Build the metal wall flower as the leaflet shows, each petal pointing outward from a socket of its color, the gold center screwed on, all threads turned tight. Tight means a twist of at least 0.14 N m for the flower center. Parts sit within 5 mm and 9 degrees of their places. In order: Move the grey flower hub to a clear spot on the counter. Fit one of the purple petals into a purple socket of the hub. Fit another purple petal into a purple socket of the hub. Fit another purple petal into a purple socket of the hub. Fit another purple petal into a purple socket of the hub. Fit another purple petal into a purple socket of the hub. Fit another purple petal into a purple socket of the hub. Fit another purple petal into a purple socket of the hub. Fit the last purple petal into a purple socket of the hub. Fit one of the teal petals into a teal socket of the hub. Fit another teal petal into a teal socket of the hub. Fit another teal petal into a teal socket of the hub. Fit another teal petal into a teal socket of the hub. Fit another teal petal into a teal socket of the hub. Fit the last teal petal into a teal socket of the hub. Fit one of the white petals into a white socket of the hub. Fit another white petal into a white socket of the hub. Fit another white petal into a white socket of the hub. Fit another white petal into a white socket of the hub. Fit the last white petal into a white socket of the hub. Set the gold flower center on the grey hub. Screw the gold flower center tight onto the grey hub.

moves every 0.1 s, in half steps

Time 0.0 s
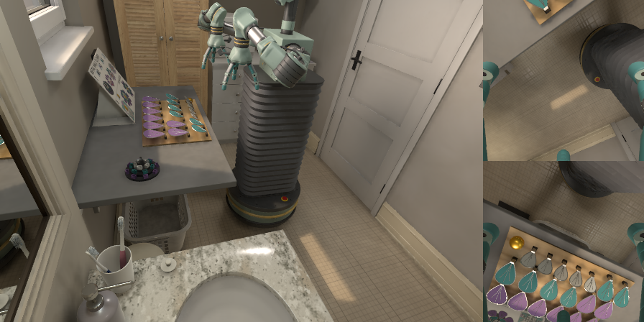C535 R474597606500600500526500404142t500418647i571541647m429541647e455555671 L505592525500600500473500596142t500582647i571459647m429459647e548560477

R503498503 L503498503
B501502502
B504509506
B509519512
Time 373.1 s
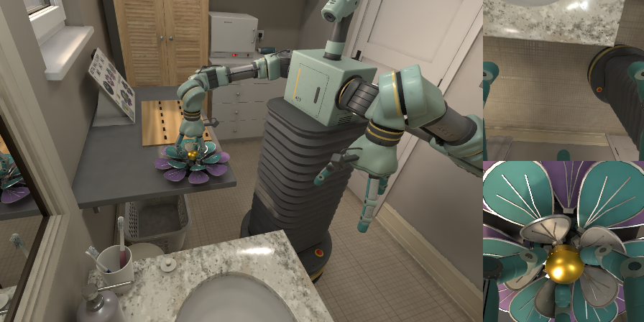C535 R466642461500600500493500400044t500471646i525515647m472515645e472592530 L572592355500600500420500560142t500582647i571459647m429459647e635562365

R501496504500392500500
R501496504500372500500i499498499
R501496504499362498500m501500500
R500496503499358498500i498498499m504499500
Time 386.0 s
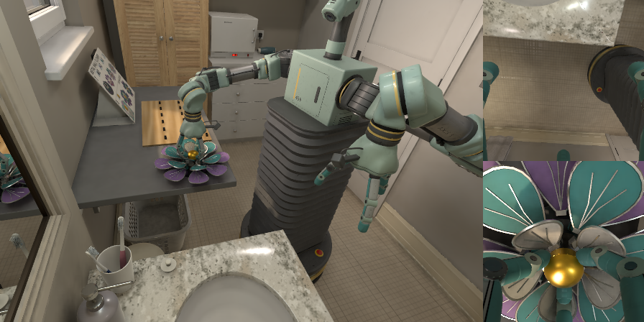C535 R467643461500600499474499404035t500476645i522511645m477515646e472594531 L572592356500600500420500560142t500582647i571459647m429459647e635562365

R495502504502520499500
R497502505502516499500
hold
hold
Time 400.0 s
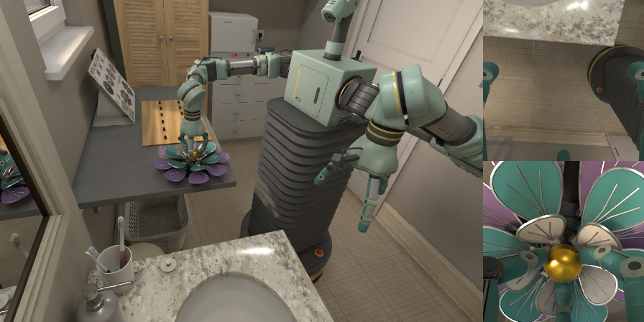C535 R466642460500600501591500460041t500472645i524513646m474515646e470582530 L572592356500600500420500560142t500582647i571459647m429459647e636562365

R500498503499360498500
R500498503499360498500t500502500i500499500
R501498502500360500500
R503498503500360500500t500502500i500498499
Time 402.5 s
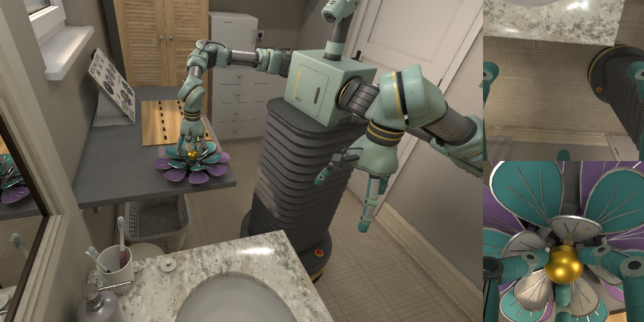C535 R466642460500600500413500549040t500474645i525513645m474515646e470566529 L572592355500600500420500560142t500582647i571459647m429459647e635562365

Rt500501500
Rt500496502i501502501m503499501
hold
hold
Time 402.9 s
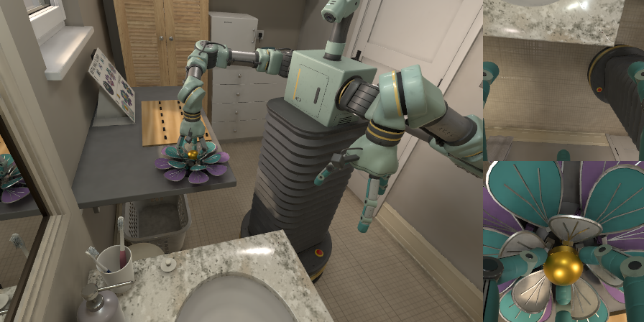C535 R466643460500600500413500549041t500471646i525514646m476514646e470566529 L572592355500600500420500560142t500582647i571459647m429459647e635562365

Rm504498501
Rm504498500
Rt500504499i495498499m506497498
Rt500515494i480489491m519489489
Rt500526488i469483481m531482479
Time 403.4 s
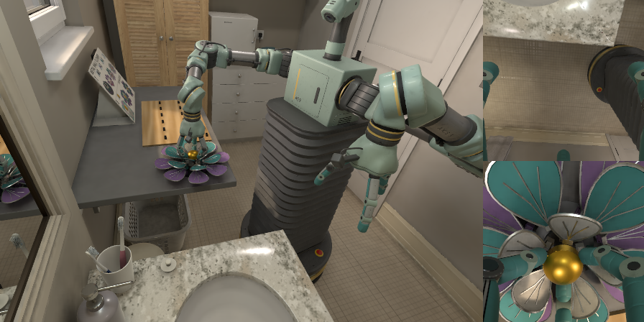C535 R466643461500600500413500549037t500472646i523513646m478513646e470566529 L572592356500600500420500560142t500582647i571459647m429459647e635562365

R501498502t500528486i467481478m534480475
hold
Rm533480476
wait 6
R501494502t500514495i482490492m518489491
Rt500499500i499500500m501500500
Rt500499500i501501500m499501500
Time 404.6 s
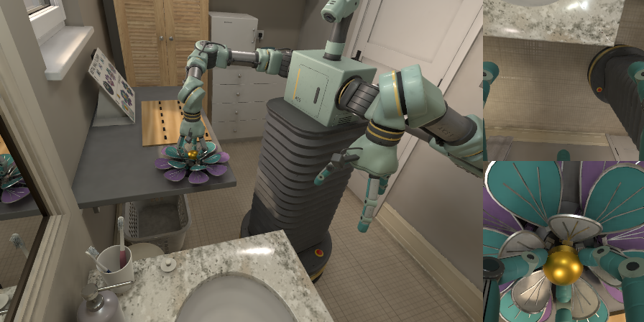C535 R466643460500600500413500549038t500472646i523513646m478513647e470566529 L572592356500600500420500560142t500582647i571459647m429459647e636562365

hold
R501496502
R501496502t500502500i496497499m506496498
Rt500514495i482489492m520488490
Rt500524489i470483482m532481480
Rt500527486i467481478m535480475
Rm534480476
Ri468482479
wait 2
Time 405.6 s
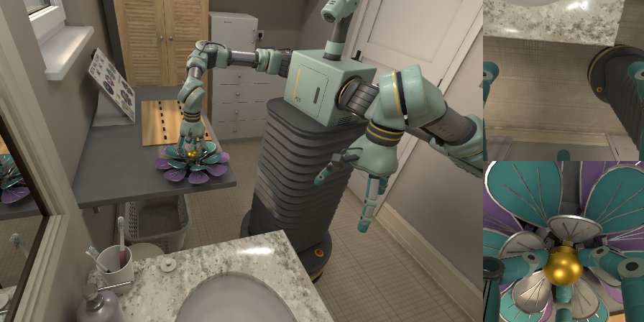C535 R466643460500600500413500549035t500474645i522512645m479513646e470566528 L572592355500600500420500560142t500582647i571459647m429459647e636562365

R501498502499514498500
R501502502499528498500
R501502502499544498500
R501502502500556500500
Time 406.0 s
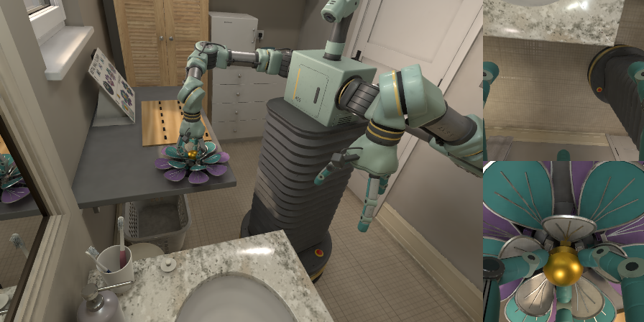C535 R466643460500600500421500561035t500474645i522512645m479513646e470567529 L572592356500600500420500560142t500582647i571459647m429459647e636562365

R501502502500578500500
R501502502500598500500
R501502502500612500500
R500502503499612498500
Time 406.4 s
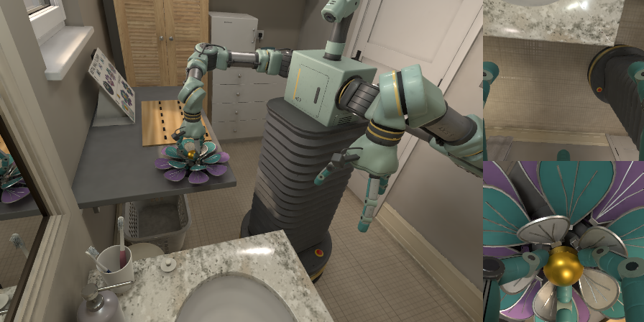C535 R466643460499600500459499591035t500474645i522512645m479514646e470569529 L572592356500600500420500560142t500582647i571459647m429459647e635562365

R500502503499596498500
R500502503499574498500
R500502503498546501500
hold
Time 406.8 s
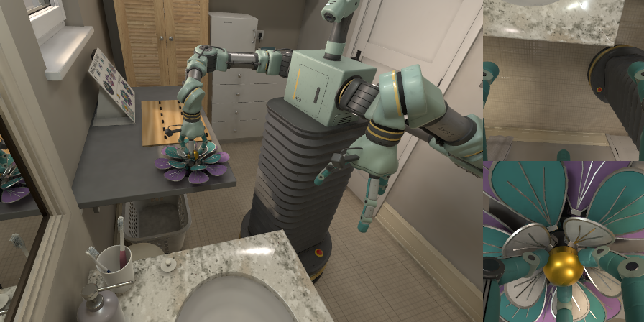C535 R466643460500600501496499600035t500474645i522513645m479514646e470571529 L572592356500600500420500560142t500582647i571459647m429459647e635562365

R501502502498510501500
Rt500525488i467483479m533478477
hold
hold
